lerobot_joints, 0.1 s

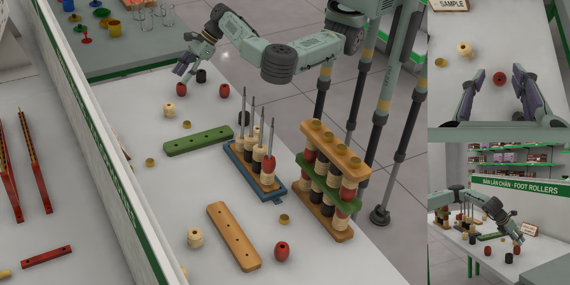R joints -16 98 88 124 -58 -91 83, 656 -319 84, 63 -13 -77, -20 -98 0, 55. Torso joints 618. Base. Camera 1456 934 1021, -46 -61 -64, -80 60 0
{"j1.pos": -16.4, "j2.pos": 97.9, "j3.pos": 88.2, "j4.pos": 124.0, "j5.pos": -58.0, "j6.pos": -91.4, "j7.pos": 83.5, "grip.pos": 45, "t1.pos": 617.9, "forward.pos": 0.0, "left.pos": 0.0, "turn_left.pos": 0.0}

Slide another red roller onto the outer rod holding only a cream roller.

{"j1.pos": -16.4, "j2.pos": 97.6, "j3.pos": 88.7, "j4.pos": 124.0, "j5.pos": -57.4, "j6.pos": -91.2, "j7.pos": 83.4, "grip.pos": 45, "t1.pos": 617.8, "forward.pos": -0.2, "left.pos": 0.2, "turn_left.pos": 0.0}
